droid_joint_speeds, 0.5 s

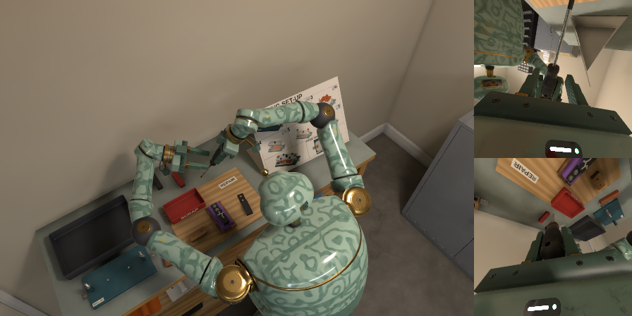R joints 135 20 -81 95 -100 90 3, 509 37 246, 29 44 -85, -79 61 5, 33. L joints 118 31 -91 65 -48 112 62, 536 77 226, -52 -79 -32, 84 -55 1, 50. Torso joints 189. Base. Camera -222 366 1269, 53 -29 -79, -55 -83 -6

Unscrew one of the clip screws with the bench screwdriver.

[0.29, -0.65, -0.18, -0.69, 0.19, 0.69, 0.84, 1.00, 0.38, 0.41, -0.20, 0.41, -0.66, 0.29, -0.74, 0.54, -0.002, 0.000, 0.000, 0.000]
